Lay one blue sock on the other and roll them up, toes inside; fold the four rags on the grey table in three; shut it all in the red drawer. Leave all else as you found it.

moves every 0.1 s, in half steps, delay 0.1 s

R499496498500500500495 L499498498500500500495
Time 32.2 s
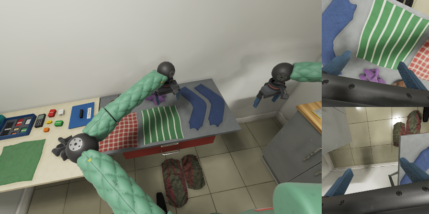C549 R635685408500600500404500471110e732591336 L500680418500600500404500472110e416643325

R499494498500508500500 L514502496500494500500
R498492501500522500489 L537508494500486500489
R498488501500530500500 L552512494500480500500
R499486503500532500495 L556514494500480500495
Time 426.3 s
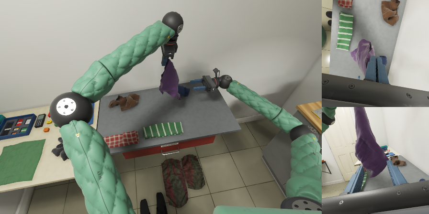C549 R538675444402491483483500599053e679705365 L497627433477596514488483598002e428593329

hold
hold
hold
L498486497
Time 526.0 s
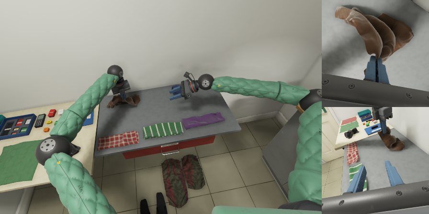C549 R504676426409542502502500600045e672654378 L427696444500600501592500538002e390640321

R533490507500496507500e518536491 L521442491503520501500
R532490508500496507500e512532492 L528442488503526501500
R531492506500498507500 L531444489503528501500
R531492506499498506500 L531446489503530501500
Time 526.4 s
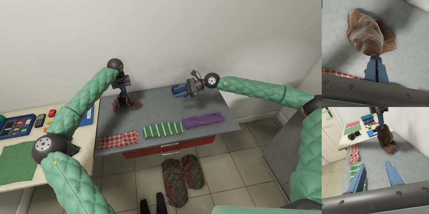C549 R512674428407537500500500600045e677660375 L432684442500600503597499524002e390635320

R529492507499496506500 L531446489503530501500e518482512
R529492507500496507500 L531446489503530501500e519478511
R530492509500498507500 L531444489503530501500e519484514
R530490509500498507500 L531446489503528501500
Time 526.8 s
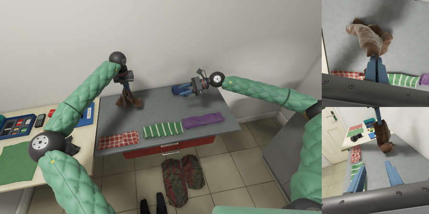C549 R519674430405532497497501600045e682665372 L439672440500600505600500501002e391629320

R529492507500496507500 L529446490503528501500
R528492506499496506500 L529446490503528501500
R531490506499498506500 L531444489504530499500
R531492506502498506500 L531446489504530499500
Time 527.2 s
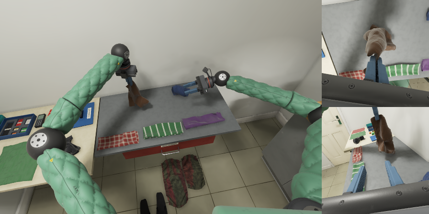C549 R526672433404527495495501600045e685670369 L446661439501600507598501479002e393624320

R523492506502496506500 L534456489503528501500
R518494505499498506500 L537462490503528501500
R514494503499498506500 L538468492503530501500
R516494502501498504500 L537468490503530501500
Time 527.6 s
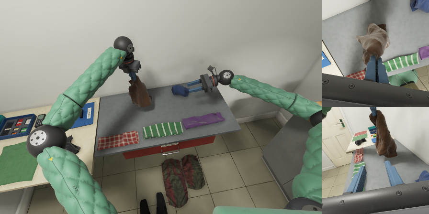C549 R532671434403523493493501600045e688673367 L454651437502600510591502459002e396621321

R517492503501498504500 L537468490503528501500
R517492503501498504500 L539466491503530501500
R517494503501498504500 L539468491503530501500
R517494503501498504500 L538468492503530501500
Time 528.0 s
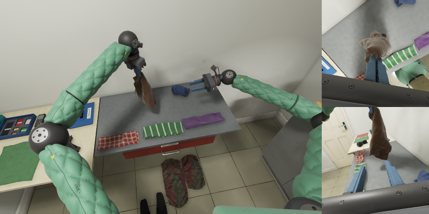C549 R535671435402519492492500600045e689676365 L463645435504599511579503439002e398619322

R517494503499498506500 L538466492504530499500
R516494502499498506500 L537466490504528499500e524494518
R516492502501496504500e497508502 L537468490503528501500e527490518
R516492502501496504500 L539468491503530501500
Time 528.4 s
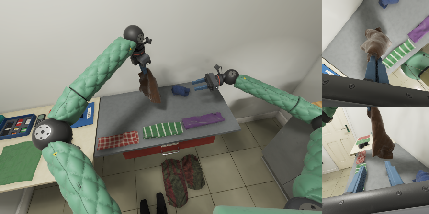C549 R539670437402516490490501600045e691678363 L471638434506599512564506423002e402616324

R511494502 L539474491503528501500
R506498501 L538482492503526501500
R502498499 L538488492503524501500
R503496498 L538488492502524499500
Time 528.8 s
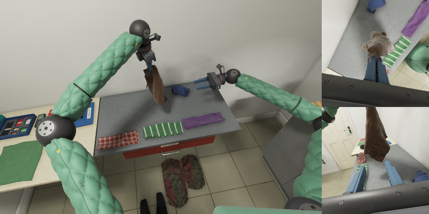C549 R542669438402514489489500599045e692678363 L480633433508599513546508412002e405614326

R503496498 L539486491502526499500
R504496499 L538486489503526501500
R504496499 L538486489503526501500
R503496498 L535486491503524501500
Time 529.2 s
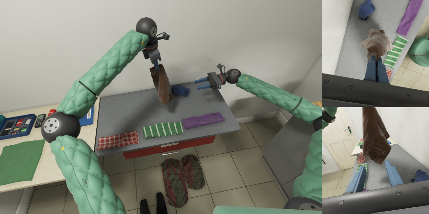C549 R543670438402514489488500599045e692678362 L489631432510599513528509405002e409614329

L520490494
L507494496502504499500
R499496498
hold
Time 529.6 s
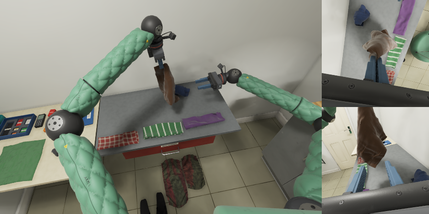C549 R544670438402514489489500599045e692678362 L494629431511599513518511402002e411614330

hold
hold
R498496497
R495496496
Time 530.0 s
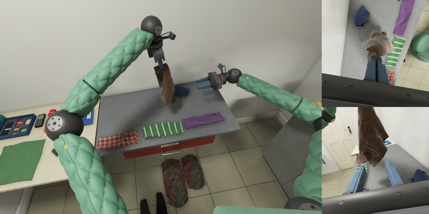C549 R544669438402514489489500599045e692678362 L494629431512598513518511402002e411614330

hold
hold
L498496497
hold
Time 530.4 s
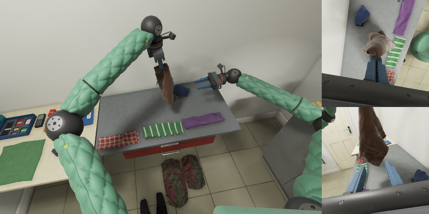C549 R543669438402514489489500599045e692678362 L494629431512598513518511402002e411614330

hold
hold
L498498497
hold
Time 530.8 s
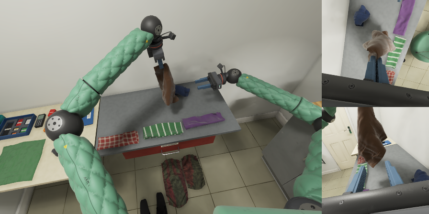C549 R544669438402514489489500599045e692678362 L494629431512598513518511402002e411614330

hold
hold
hold
hold
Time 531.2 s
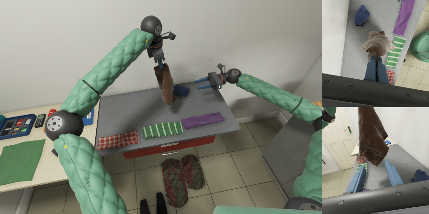C549 R544669438402514489489500599045e692678362 L494629431512598513518511402002e411614330

hold
hold
hold
hold
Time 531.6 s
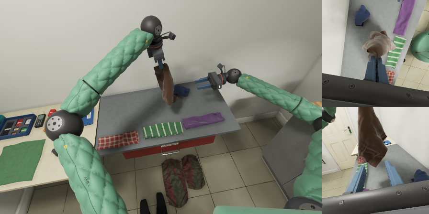C549 R544669438402514489489500599045e692678362 L494629431512598513518511402002e411614330

hold
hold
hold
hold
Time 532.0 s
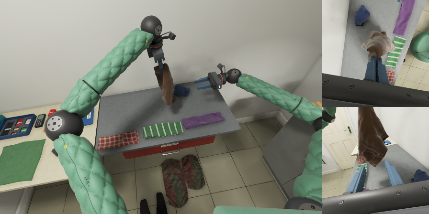C549 R544669438402514489489500599045e692678362 L494629431512598513518511402002e411614330

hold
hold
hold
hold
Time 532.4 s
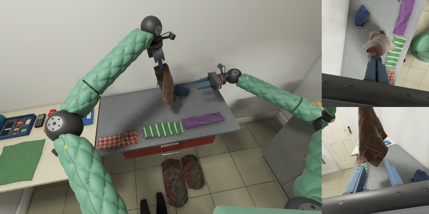C549 R544669438402514489489500599045e692678362 L494629431512598513518511402002e411614330

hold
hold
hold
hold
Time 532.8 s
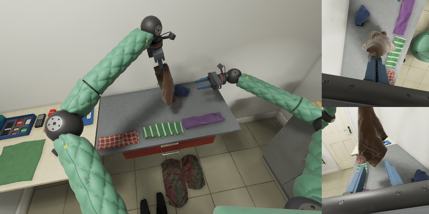C549 R544669438402514489489500599045e692678362 L494629431512598513518511402002e411614330

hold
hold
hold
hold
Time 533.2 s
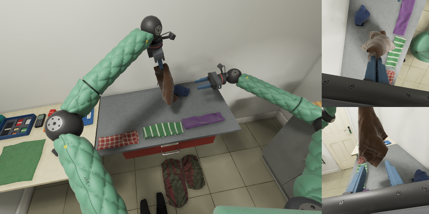C549 R544669438402514489489500599045e692678362 L494629431512598513518511402002e411614330

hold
L501498497499514503500
L502500499501528504500
L502502499503530505500
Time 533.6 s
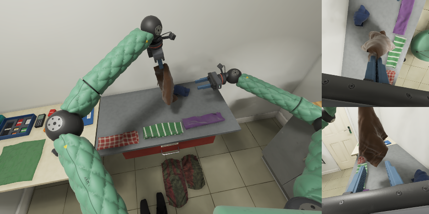C549 R543669438402514489489500599045e692678362 L494629431511599512514511401002e411614331

R496496498 L501500497503530505500
R496496498501500502500 L501500497502530506500
R498496497 L502500499502530506500
L502502499501530504500
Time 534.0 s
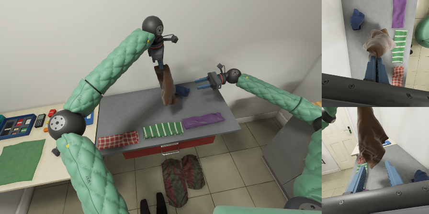C549 R543669438402513489489500599045e692679362 L495630431510599511490512401002e412615332

R498494497 L502502499501530504500
L500500500502530506500
R498496497499502503500 L499500498502532506500e515506512
L501500497502532503500
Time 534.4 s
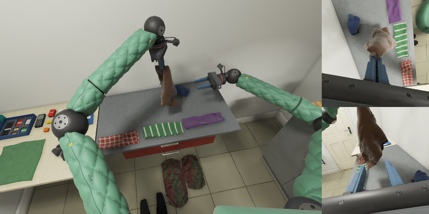C549 R543669438401513489489500599045e692679362 L495631432508599510467512406002e414616333

R498496497 L502500499502530503500
L502502499502530506500
L502502499502532506500
L502500499502532506500
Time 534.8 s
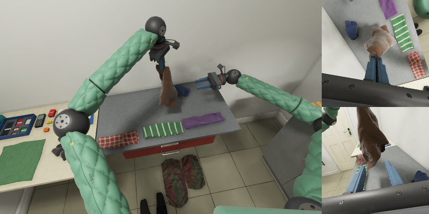C549 R543669438401512490489500599045e692679362 L496632432507599509446511417002e415617334

R498496497501500502500 L502500499502530506500
L501500497502530506500
R496496498 L501502497501530504500
R496496498498500501500 L502502499502532503500
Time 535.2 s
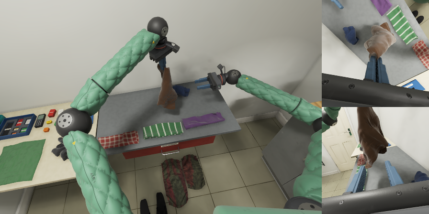C549 R543669438401511490489500599045e692680362 L496633432504600509427509432002e416617335

L502502499503532505500
L501500497502530506500
R496496498501500502500 L501500497502530506500
L502500499501530504500
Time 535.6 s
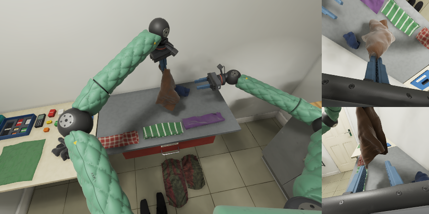C549 R542669438401510489489500599045e692680362 L497634433503600509413507451002e417618336

R496496498499500503500 L502502499501530504500
R497496499 L500502500502530506500
L501500497503532505500e514500510
L501500497502532503500e511488502
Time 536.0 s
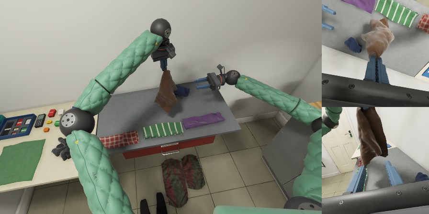C549 R542669438401508489489500599045e691681362 L497635433501600510404503472002e417619337

R496494498501500502500 L501500497502530503500e512480499
L502500499502530506500
L500500500502530506500
R497496499499500503500 L500502500502532506500
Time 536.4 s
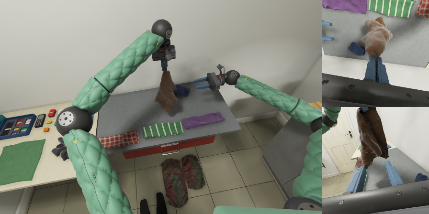C549 R542669438401508489489500599045e691682363 L498635433499599511400500496002e418615335

L502500499501530504500
R496496498 L502500499501530504500
L502500499503530505500
R498496497501500502500 L502502499503530505500
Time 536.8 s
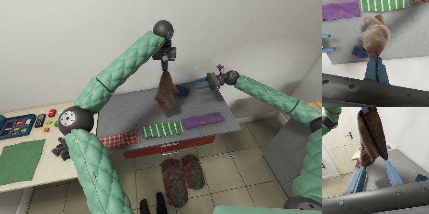C549 R541669439401506489489500599045e691682363 L498636434498599512402496519002e418616336

L501500497501530504500
L501498497499518503500
hold
hold
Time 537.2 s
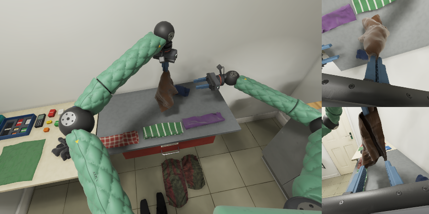C549 R541669439401506489489500599045e691683363 L499637434497599513408493538002e418617336

hold
hold
hold
hold
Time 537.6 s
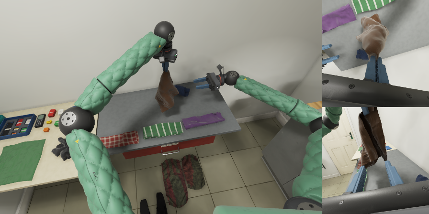C549 R541669439401506489489500599045e691683363 L499637434497599513408492538002e418617336

hold
hold
hold
hold
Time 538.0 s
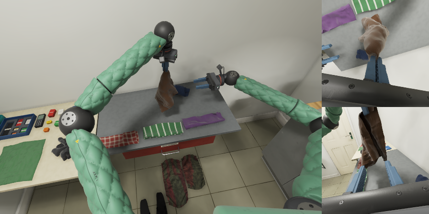C549 R541669439401506489489500599045e691683363 L499637434497599513408493538002e418617336

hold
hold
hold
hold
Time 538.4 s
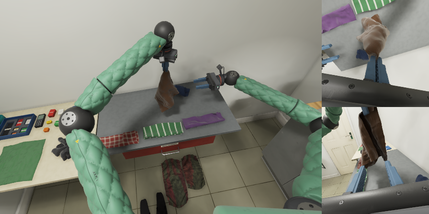C549 R541669439401506489489500599045e691683363 L499637434497599513408493538002e418617336

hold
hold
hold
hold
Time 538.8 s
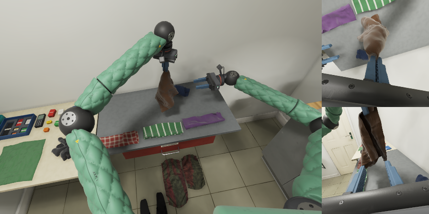C549 R541669439401506489489500599045e691683363 L499637434497599513408493538002e418617336

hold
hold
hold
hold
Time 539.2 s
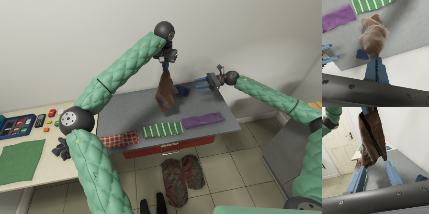C549 R541669439401506489489500599045e691683363 L499637434497599513408493538002e418617336

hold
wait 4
R475506502501498497496
R454518507500496493492
R445522508500496493500
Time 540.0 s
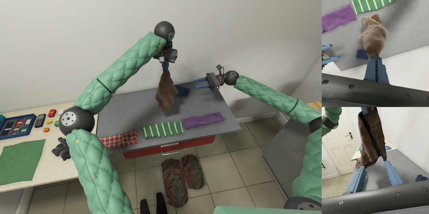C549 R539669439401506489489499599045e689683364 L499637434497599513408492538002e418617336

R448520508500498493495
R448520506500496493500e455502533
R453518505500496493500e453500534
R459514503e458504528
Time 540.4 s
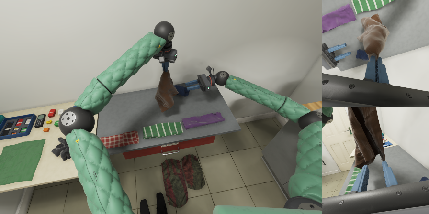C549 R528675441402512486486501599032e680683371 L499637434497599513408493538002e418617337

R467510501502500499496
R468506499
R468506499
R468506499
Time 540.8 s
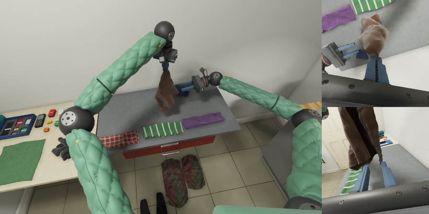C549 R520678442402513485485500599028e674683375 L499637434497599513408492538002e418617337

R472506497
R483502497
R493498497500500500497
hold
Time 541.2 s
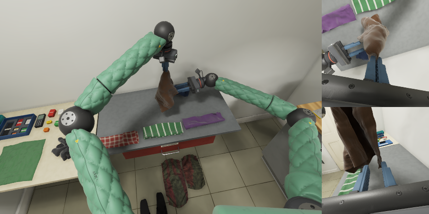C549 R514680442402513485485500599028e670684377 L499637434497599513408493538002e418617337

hold
hold
L498498497
hold
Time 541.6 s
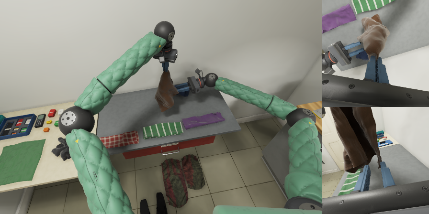C549 R514680442402513485485500599025e670684377 L499637434497599513408492538002e418617336

hold
hold
hold
R494500502502500499503
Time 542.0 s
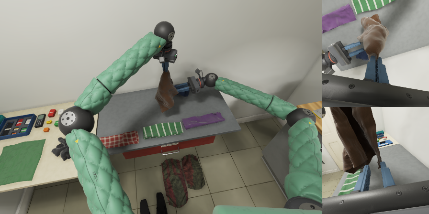C549 R514680442402513485485500599025e670684377 L499637434497599513408493538002e418617336

R488504508502502499500
R485508510
R487506509
R485502503
